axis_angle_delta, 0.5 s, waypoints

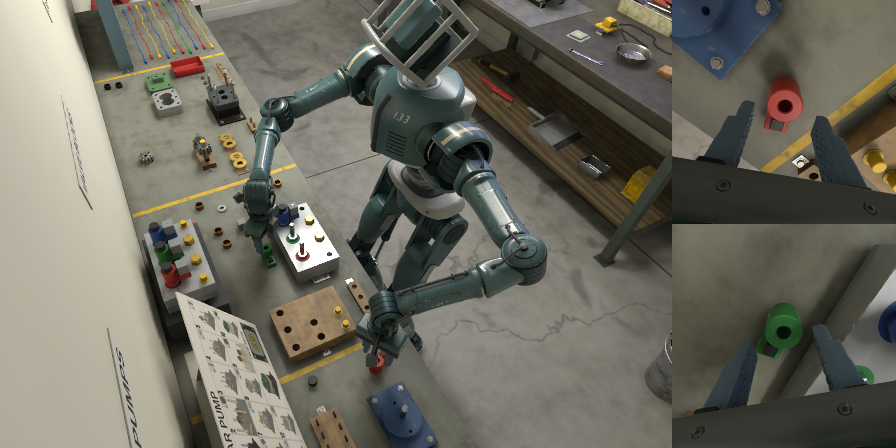R 510 13 68, 0 -1 -100, -78 -62 1, 52. L 389 464 75, -1 -1 -100, 52 -85 0, 52. Base. Camera 726 898 1160, -30 -59 -75, -90 44 1

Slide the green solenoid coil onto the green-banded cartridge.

right position: 0.1 -0.2 -3.3
left position: 0.2 0.1 -4.0
